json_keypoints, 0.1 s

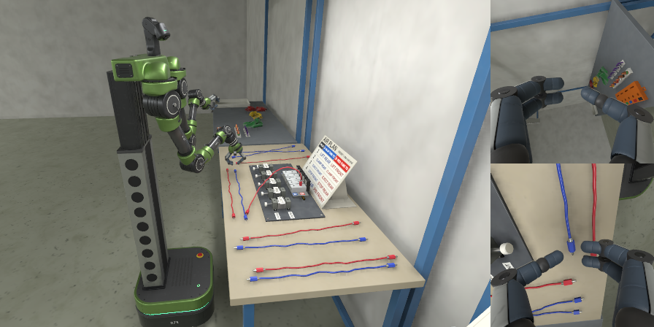R 418 220 70, -4 7 -100, -100 3 4, 23, tips 0 -21 129, 12 20 131, -12 20 130. L 332 699 373, 79 61 -10, -23 14 -96, 23, tips 0 21 130, 12 -19 130, -12 -19 130. Base. Camera 295 -1428 804, 10 91 -40, 99 -11 0
{"right": {"points": [422.1, 211.3, 189.3, 439.5, 219.4, 68.8, 396.1, 220.9, 70.5], "thumb": [0.0, -20.6, 129.4], "index": [11.5, 19.7, 130.6], "middle": [-11.5, 20.0, 130.4]}, "left": {"points": [238.0, 625.8, 384.8, 327.5, 702.1, 352.7, 337.3, 695.9, 393.9], "thumb": [0.0, 20.6, 129.6], "index": [11.5, -19.4, 130.2], "middle": [-11.5, -19.4, 130.2]}, "base": [0.0, 0.0, 0.000]}

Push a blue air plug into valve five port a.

{"right": {"points": [422.3, 211.9, 187.5, 439.8, 219.8, 67.1, 396.4, 221.0, 68.7], "thumb": [0.0, -20.5, 129.4], "index": [11.5, 19.8, 130.4], "middle": [-11.5, 20.1, 130.4]}, "left": {"points": [238.0, 625.7, 385.0, 327.5, 701.9, 352.8, 337.3, 695.8, 393.9], "thumb": [0.0, 20.7, 129.7], "index": [11.5, -19.0, 130.0], "middle": [-11.5, -19.0, 130.0]}, "base": [-0.1, -0.2, -0.001]}
